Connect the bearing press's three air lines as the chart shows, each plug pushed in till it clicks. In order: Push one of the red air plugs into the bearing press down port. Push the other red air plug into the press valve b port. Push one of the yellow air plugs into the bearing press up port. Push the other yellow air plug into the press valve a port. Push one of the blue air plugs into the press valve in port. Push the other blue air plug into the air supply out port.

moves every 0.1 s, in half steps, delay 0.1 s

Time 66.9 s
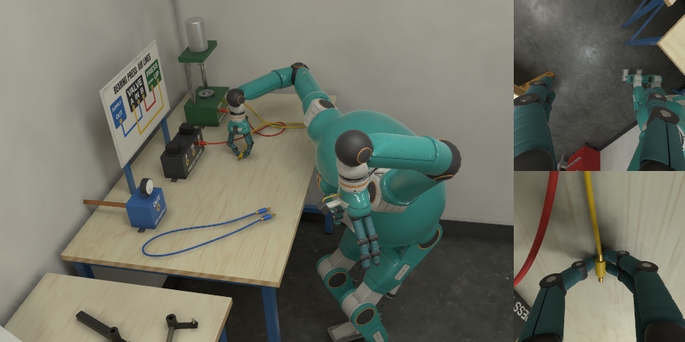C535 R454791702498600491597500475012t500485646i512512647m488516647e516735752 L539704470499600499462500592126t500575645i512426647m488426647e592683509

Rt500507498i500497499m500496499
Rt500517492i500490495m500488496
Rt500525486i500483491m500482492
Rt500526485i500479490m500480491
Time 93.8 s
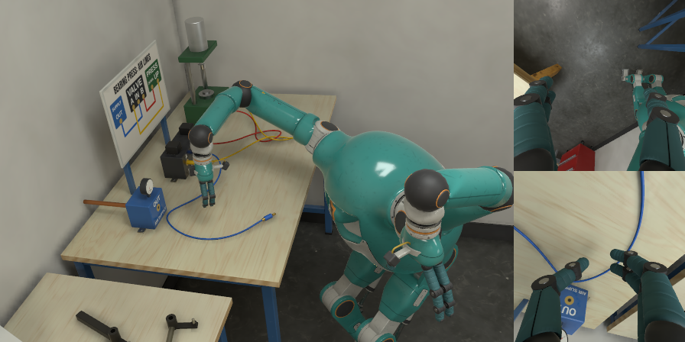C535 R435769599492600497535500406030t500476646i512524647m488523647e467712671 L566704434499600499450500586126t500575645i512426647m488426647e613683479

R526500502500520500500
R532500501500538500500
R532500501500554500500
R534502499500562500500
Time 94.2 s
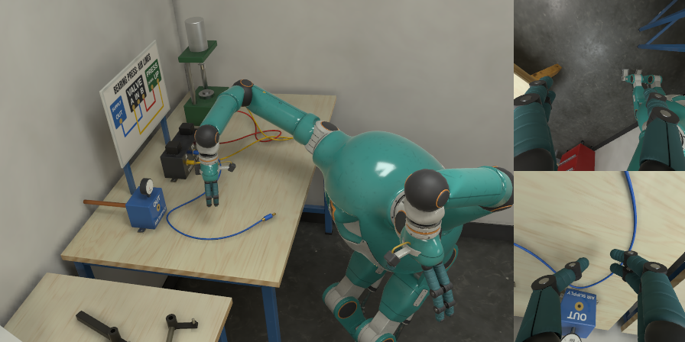C535 R440769599492600498515500401030t500476646i512524647m488523647e468712672 L566704434499600499450500586126t500575645i512426647m488426647e613683479

R534502499500568500500
R534500501500570498500
R534500501500570498500
R534502499502570500500
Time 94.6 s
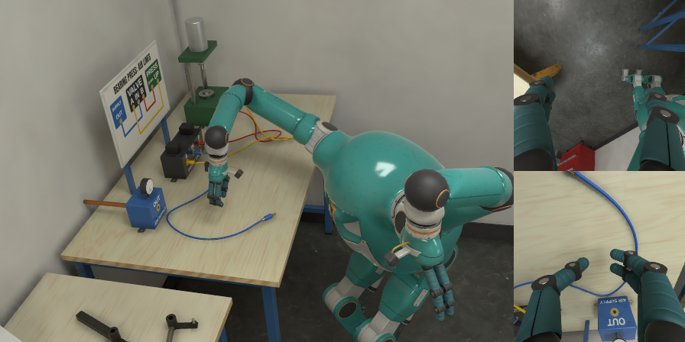C535 R448769600492600503464500407030t500476646i512524647m488523647e468710672 L566704434499600499450500586126t500575645i512426647m488426647e613683479

R532502499502570500500e496500494
R532502499500570500500
R534502501500572498500
R534502501500572498500
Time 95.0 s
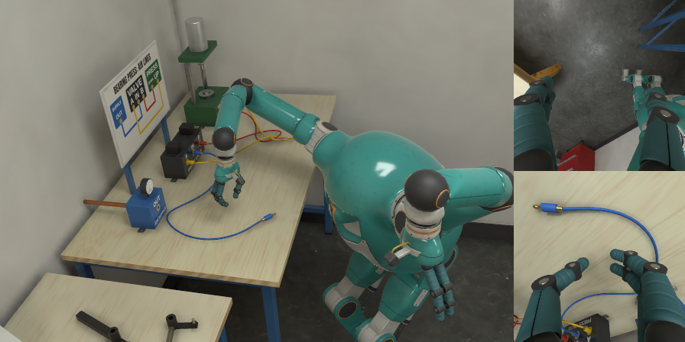C535 R455770600494600507422500438030t500476646i512524647m488523647e468710671 L566704434499600499450500586126t500575645i512426647m488426647e613683479

R532502501500570500500
R534502501500570500500
R532504501500572500500
R532506501500572500500
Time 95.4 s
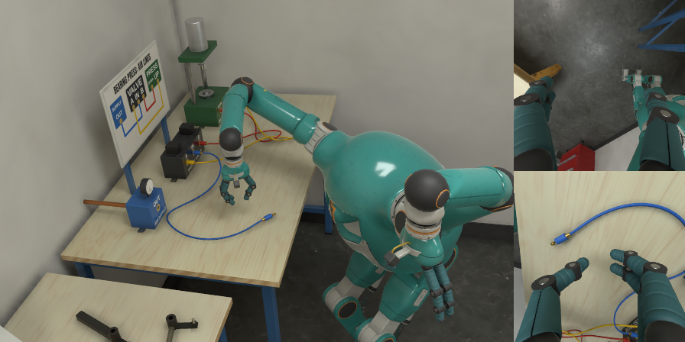C535 R463770600499600509401500487030t500476646i512524647m488523647e468709670 L566704434499600499450500586126t500575645i512426647m488426647e613683479

R532506501500570498500
R532506501500570498500e500506504
R532508501500570500500
R532510501502570500500
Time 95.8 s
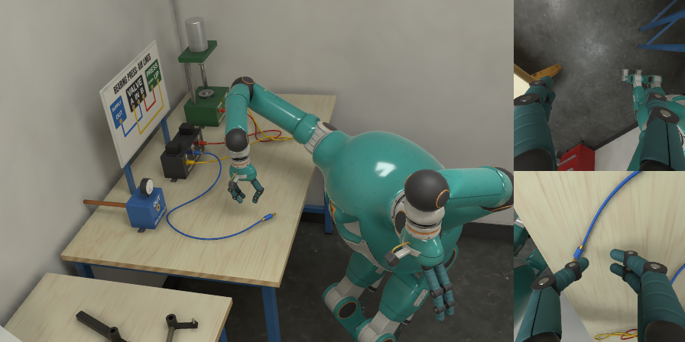C535 R470772600503600508408500540030t500476646i512524647m488523647e469709671 L566704434499600499450500586126t500575645i512426647m488426647e613683479

R530512501502570498500
R530514501500566498500
R528516502500560500500
R526518502500544500500
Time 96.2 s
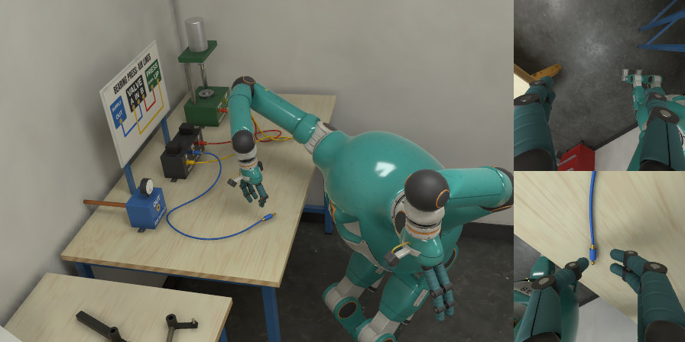C535 R477774601507600505439500579030t500476646i512524647m488523647e469709672 L566704434499600499450500586126t500575645i512426647m488426647e613683479

R522518502500526500500
R514512502500512500500
R504504500
hold
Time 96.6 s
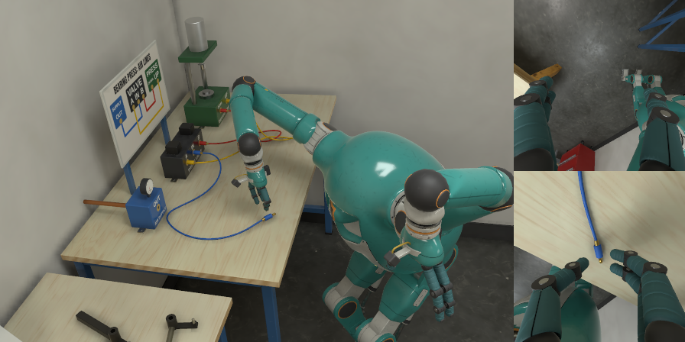C535 R481778601508600504454500589030t500476646i512524647m488523647e469709673 L566704434499600499450500586126t500575645i512426647m488426647e613683479

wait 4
R498502500
hold
hold
hold
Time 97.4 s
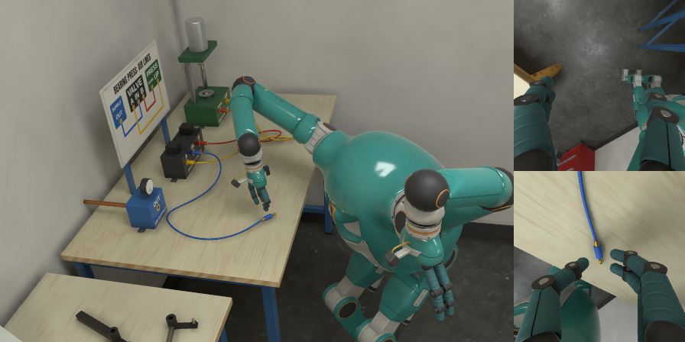C535 R480778601508600504454500589030t500476646i512524647m488523647e469709673 L566704434499600499450500586126t500575645i512426647m488426647e613683479

R502514500500494500500
R502532500500488500500
R502548498500482500500
R502554496500482500500e484512482
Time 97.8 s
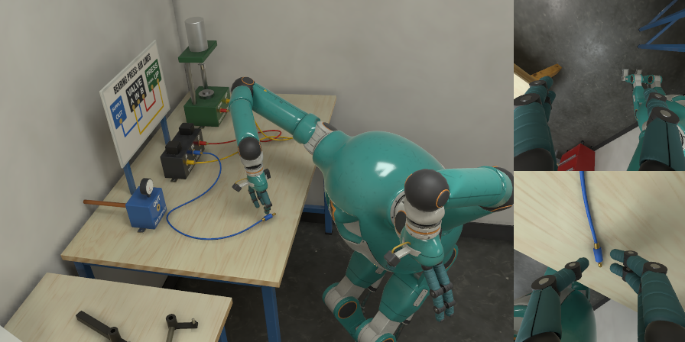C535 R480782601508600505449500586030t500476646i512524647m488523647e469709672 L566704434499600499450500586126t500575645i512426647m488426647e613683479

R504546498500488500500
R502532498
R500516498
hold
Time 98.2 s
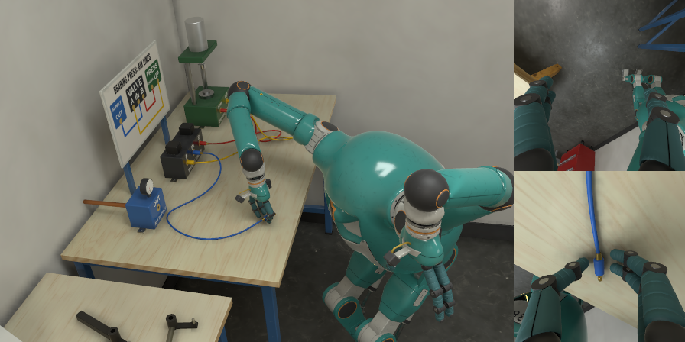C535 R481791600508600505442500582030t500476646i512524647m488523647e466711668 L566704434499600499450500586126t500575645i512426647m488426647e613683479

Ri500499500
hold
Rt500505500i500495500m500496500
Rm500495500
Rt500505500i500495500m500495500
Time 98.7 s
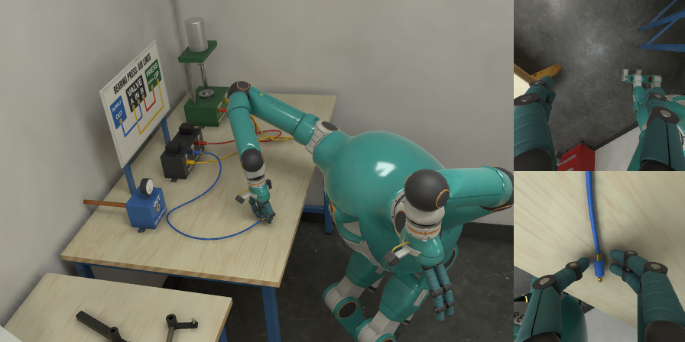C535 R481791600507600505442500582027t500478646i512523647m488522647e466711668 L566704434499600499450500586126t500575645i512426647m488426647e613683479

Rt500505500i500495500m500495500
Rt500505500i500495500m500495500
Rt500505500i500495500m500495500
Rt500505500i500495500m500495500
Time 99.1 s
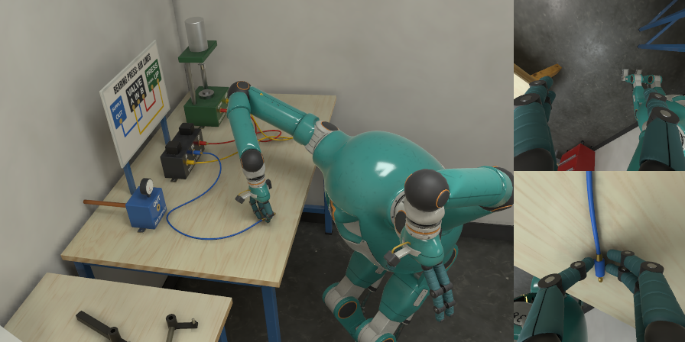C535 R481791600507600505442500582016t500484646i512518647m488516647e466711668 L566704434499600499450500586126t500575645i512426647m488426647e613683479

Rt500501500i500495500m500499500
Ri500495500
Ri500495500
Ri500495500
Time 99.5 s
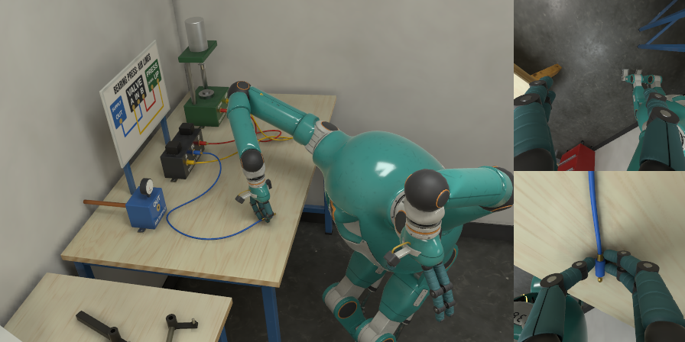C535 R481791600507600505442500582012t500485646i512514646m488515647e466711668 L566704434499600499450500586126t500575645i512426647m488426647e613683479

Ri500495500
Rt500502499i500499500
Rt500512495i500493497m500491497
Rt500521489i500486493m500484493
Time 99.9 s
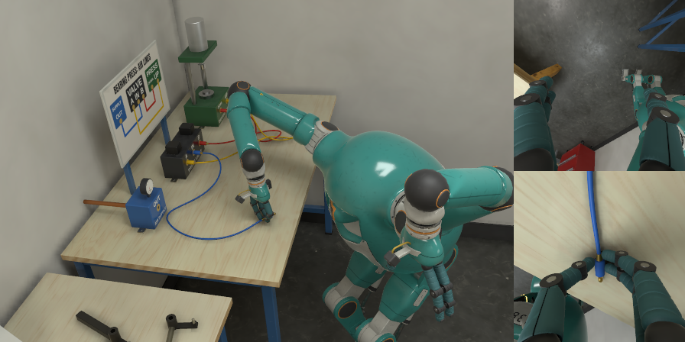C535 R481791600507600505442500582011t500485646i512512647m488515647e466711668 L566704434499600499450500586126t500575645i512426647m488426647e613683479

Rt500527485i500480490m500478490
hold
hold
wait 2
R500484502
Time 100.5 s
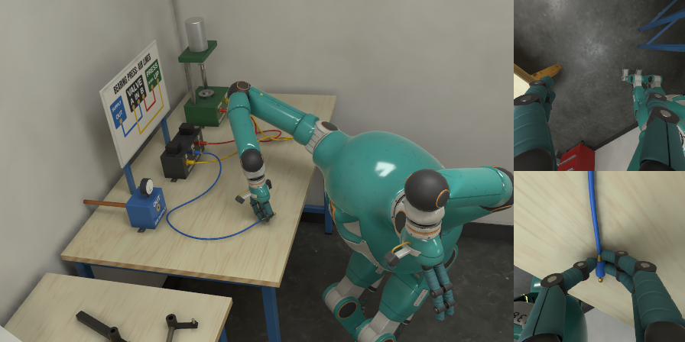C535 R481791600508600505442500582007t500488644i512511646m488514646e466711668 L566704434499600499450500586126t500575645i512426647m488426647e613683479

R498462500500498500500
R488438500500482500500
R476426500500464500500
R464436499500448500500
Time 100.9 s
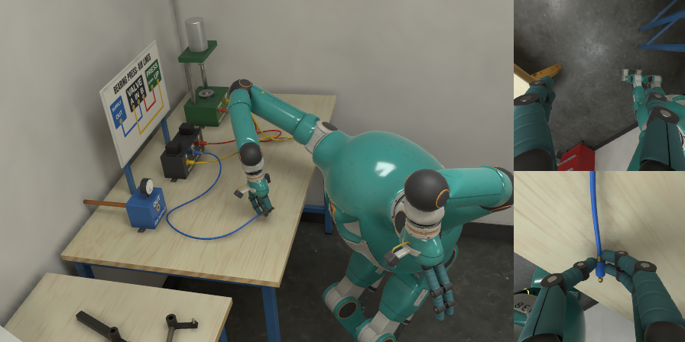C535 R480784600507600506438500578007t500488644i512511646m488514646e467710670 L566704434499600499450500586126t500575645i512426647m488426647e613683479

R452454499500436500500
R444470499500430500500
R438480501500428500500
R436490501500430500500
